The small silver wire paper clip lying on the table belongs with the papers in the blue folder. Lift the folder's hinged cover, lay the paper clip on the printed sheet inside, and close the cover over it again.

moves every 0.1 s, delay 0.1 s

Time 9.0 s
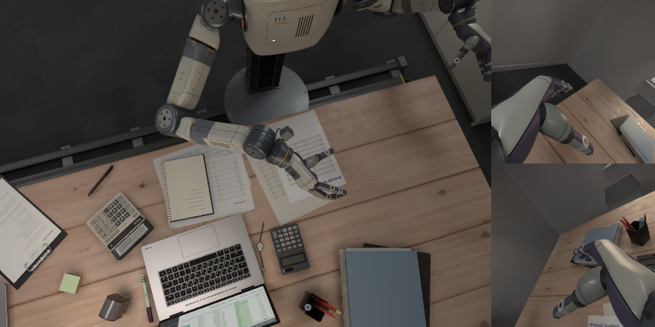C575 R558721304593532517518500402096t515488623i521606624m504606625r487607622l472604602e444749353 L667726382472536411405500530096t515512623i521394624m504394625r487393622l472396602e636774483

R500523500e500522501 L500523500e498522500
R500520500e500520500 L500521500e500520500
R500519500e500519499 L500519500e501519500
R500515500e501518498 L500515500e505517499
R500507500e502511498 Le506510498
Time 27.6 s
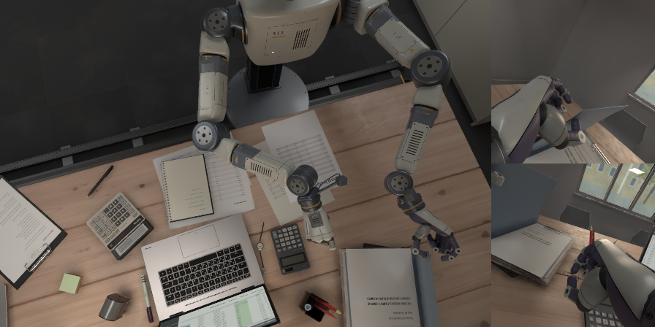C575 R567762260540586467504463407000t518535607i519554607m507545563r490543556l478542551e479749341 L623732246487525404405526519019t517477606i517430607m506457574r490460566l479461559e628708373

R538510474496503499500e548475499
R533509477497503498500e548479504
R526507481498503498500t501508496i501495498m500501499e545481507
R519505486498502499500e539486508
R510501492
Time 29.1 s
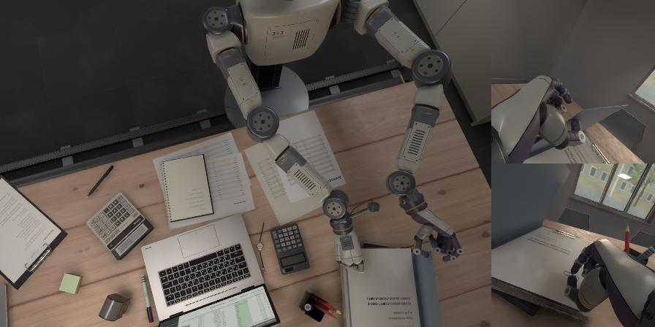C575 R587777245540583460498457410000t518535606i519555608m507545566r490542559l479541553e512739347 L623732246487525404405526519019t517477606i517430607m506457574r490460566l479461559e628708373

hold
R500502500t500502499r500500501
Rt500501500i500499500r500500501
Rt500499500i500501500r500500499
Rt500497500i500504500r500500499
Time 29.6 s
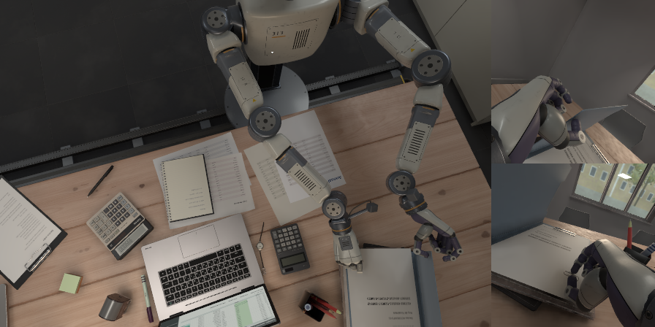C575 R587778245540583460498457410000t518535606i519555609m507545566r490542559l479541553e513740347 L623732246487525404405526519019t517477606i517430607m506457574r490460566l479461559e628708373

Rt500494500i499506500
Rt500496500i499508499m500500502r500499503l500499502
Rm500499505r500498503l500499504
Rt500499500m500500505r500497504
R500499500m500499505r500498503l500499504
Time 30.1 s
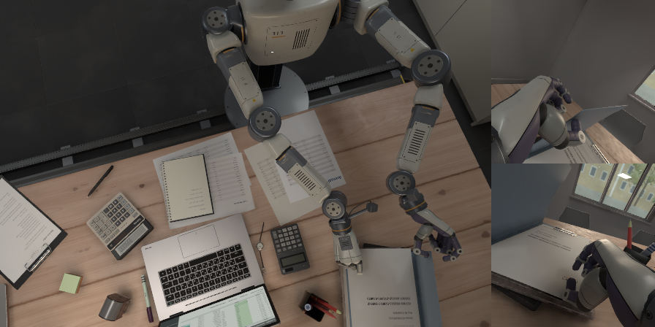C575 R587778245540583460498458409008t518531606i518564608m507544570r490540561l479540556e513740347 L623732246487525404405526519019t517477606i517430607m506457574r490460566l479461559e628708373

R500496500r500500502
R499491501m499500502r500500502l500500502
R497484505
R494479509m500500501r500500502
R492480512
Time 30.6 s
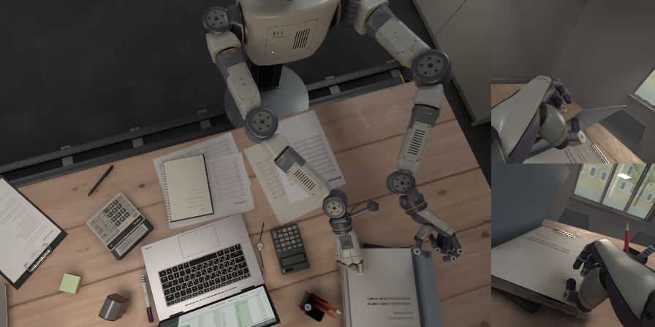C575 R586773246540583460498457410009t518530606i518564608m506544574r491539565l478539559e505736343 L623732246487525404405526519019t517477606i517430607m506457574r490460566l479461559e628708373

R493485512r500501501
R496491507
hold
hold
hold
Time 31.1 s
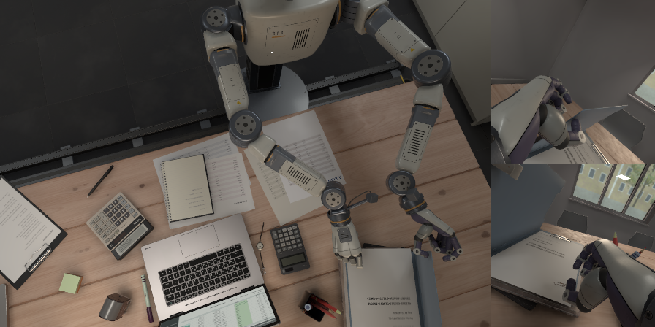C575 R584768250540583460498457410009t518530606i518564608m507543574r491540566l479539559e498734341 L623732246487525404405526519019t517477606i517430607m506457574r490460566l479461559e628708373

R487496508501499500500
R473492517502498501500
R463488521502497501500
R462487524503496501500 L498500501
R461487524504497501500 L496501503500499499500
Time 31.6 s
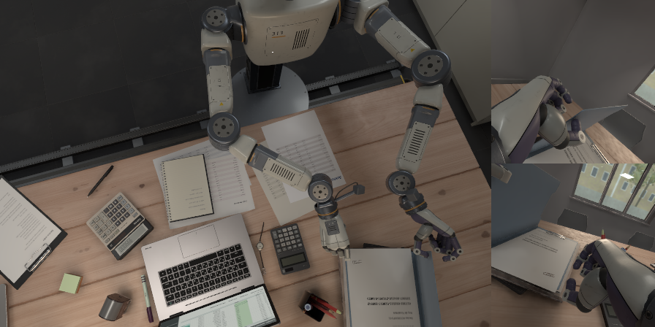C575 R570763259540584464502460408009t518530606i518564608m507543574r491540566l479539559e477731338 L623732246487525404405526519019t517477606i517430607m506457574r490460566l479461559e628708373

R460488525504497502500 L491503504500498497500
R460488525503496502500 L480508504501494493500
R460488524503496501500 L472513504502490491500
R460487524504497501500 L469517504502487490500
R460488524504497502500 L472518504501487490500
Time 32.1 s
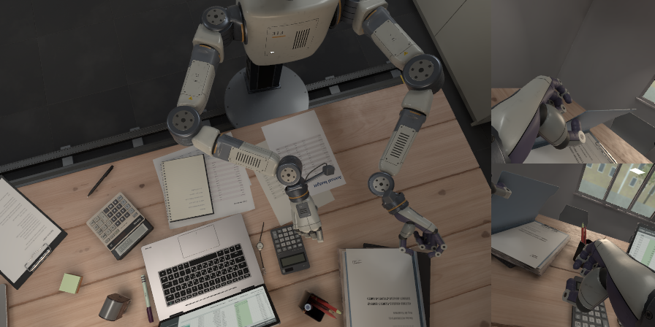C575 R549757272540587471508465407009t518530606i518564608m507543574r491540566l479539559e451726342 L613737249504528404408537507019t517477606i517430607m506457574r490460566l479461559e618710368

R461487525503496502500 L474519503499487490500
R461487525503496501500 L475521503497487491500
R461488524504497501500 L474528503494488494500
R462488523504497502500 L476531503491490496500
R466489521503497502500 L482526504491493498500
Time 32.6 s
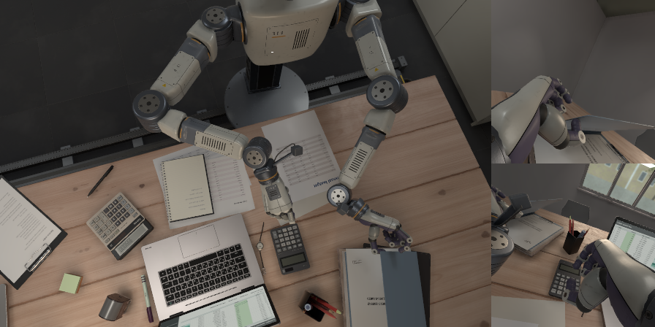C575 R528750286539590478514471405009t518530606i518564608m507543574r491540566l479539559e429721353 L600750251528518406414549484019t517477606i517430607m506457574r490460566l479461559e596726361

R470490519502497501500 L489518504494497499500
R477492515502498501500 L494512502502502498500
R484494511502498501500 L496510500511506497500
R492497505 L497510498516508496500e522487501
R497500502 L496509498517508496500
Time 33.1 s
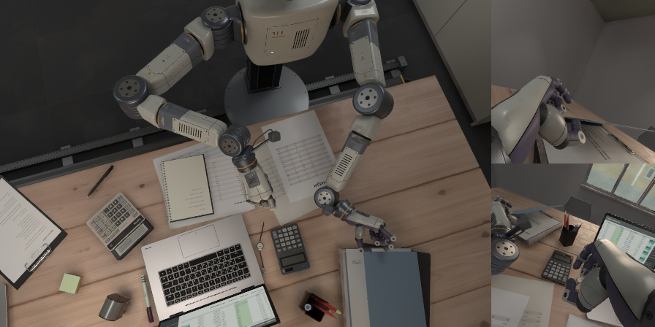C575 R517747293538591482518474405009t518530606i518564608m507543574r491540566l479539559e419720361 L596758251525525406416554492019t517477606i517430607m506457574r490460566l479461559e596729361

L496510498517508496500
L496510498517508496500
L496511498518507496500t500499501
L496510497518507496500
L497510497518507497500
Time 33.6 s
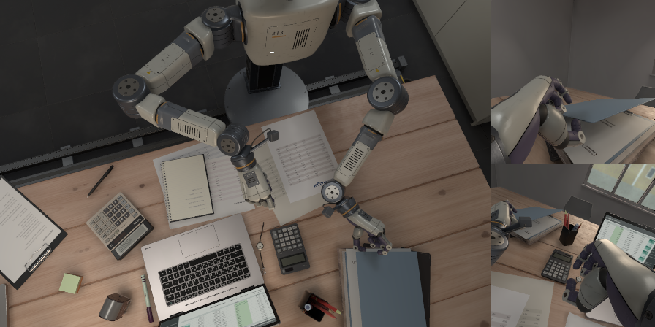C575 R517747293538591483518474405009t518530606i518564608m507543574r491540566l479539559e419720361 L593764251516552416422558522019t517477607i517430607m506457574r490460566l479461559e603722362

L497510497517506497500
L498510497517506497500
L498511497518506497500
L498510497518506497500t501499499
L498510496518505498500
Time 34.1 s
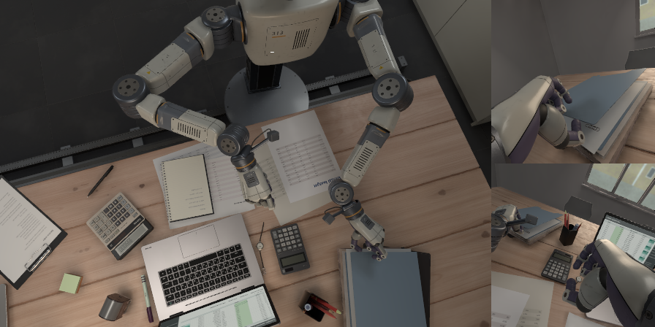C575 R517747293538591483518474405009t518530606i518564608m507543574r491540566l479539559e419720361 L591771250511576436429551549019t516477607i517430607m506457574r490460566l479461559e604720362

L498510496518505498500e494508497
L498511496518504498500e491513498
L499509497514503498500
L500506498511501499500
R500499500 L500504499507500500500
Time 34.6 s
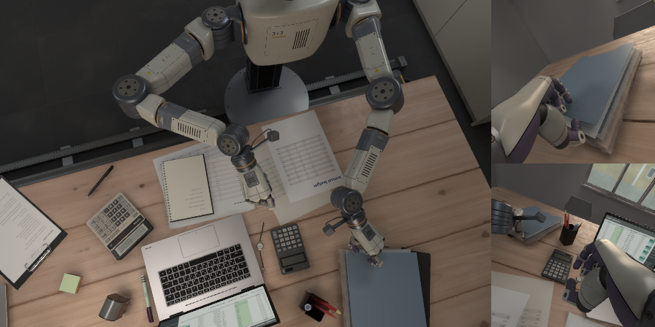C575 R517747293538591483518474405009t518530606i518564608m507543574r491540566l479539559e419720361 L591777249510591460434536566018t517477606i517430607m506457574r490460566l479461559e599724361

L500504499505500500500
L500503499503500499500e496507499
L499502500501500498500e499506500
L500502500e499505499
Re500502500 L500501500500500499500e499505500
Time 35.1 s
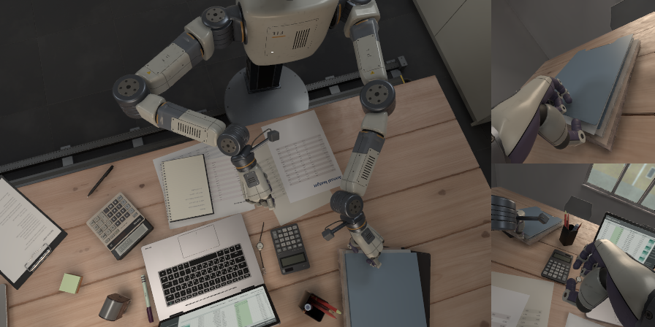C575 R517747293538591483518474405009t518530606i518564608m507543574r491540566l479539559e419720361 L591778249512593464435534567018t517476606i517430607m506457574r490460566l479461559e596728361

L500501500500500499500
hold
hold
hold
L500500505t499500500
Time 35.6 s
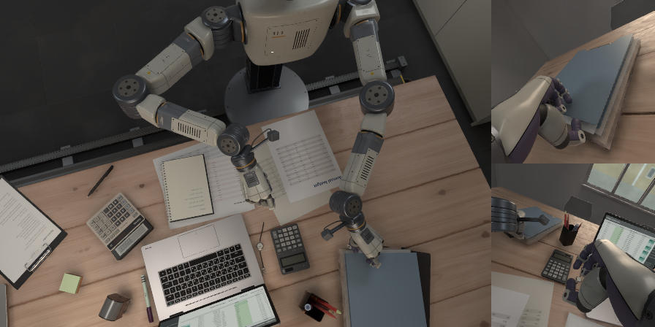C575 R517747293538591483518474405009t518530606i518564608m507543574r491540566l479539559e419720361 L591779249512593464435535567018t517476606i517430607m506457574r490460566l479461559e596728361

L500499512499500501500t499506501i499494500
L500494518t498510503i498490503
L500487523500500501500
L500476528t499506502
L500467530
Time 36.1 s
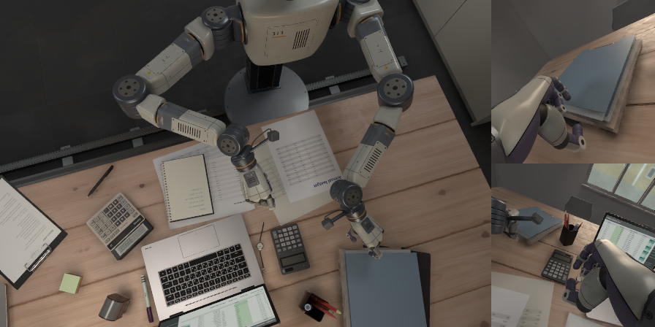C575 R517747293538591483518474405009t518530606i518564608m507543574r491540566l479539559e419720361 L591773259511592463434535567032t515486609i515420610m506457574r490460566l479461559e610719364

L500465527
L500470521
L500479513
L500488507
hold
